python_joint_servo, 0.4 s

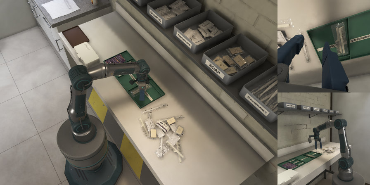R joints 8 6 104 1 69 25, 480 -59 102, 1 1 -100, 55 84 2, 57. Torso joints 18. Base. Camera -61 -843 1422, 32 49 -81, 84 -55 0
arm.servo_j([0.138, 0.110, 1.813, 0.014, 1.207, 0.434])
arm.gripper.move(0.057)
torso.move(0.018)
base.move(0.000, 0.000, 0.000)

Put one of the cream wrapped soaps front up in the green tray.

arm.servo_j([0.389, 0.069, 1.847, 0.008, 1.218, 0.855])
